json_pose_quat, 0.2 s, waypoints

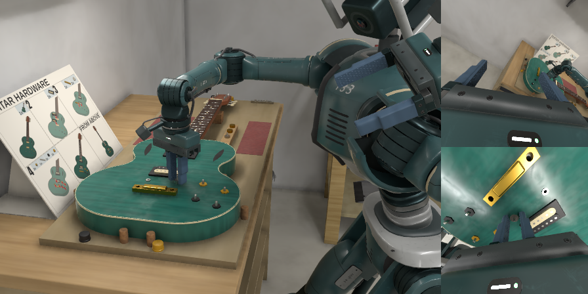R 467 -59 88, 0 0 -100, 77 -64 0, 22. L 180 348 411, 89 -7 -46, 5 -97 24, 110. Base. Camera 357 994 616, 1 -92 -39, -100 -1 1
{"right": {"position": [0.467, -0.059, 0.088], "rotation": [0.002, 0.905, 0.425, -0.001], "gripper": 0.022}, "left": {"position": [0.180, 0.348, 0.411], "rotation": [0.094, 0.850, 0.083, 0.512], "gripper": 0.110}, "base": [0.000, 0.000, 0.000]}

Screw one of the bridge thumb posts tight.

{"right": {"rotation": [0.002, 0.778, 0.628, 0.000]}}
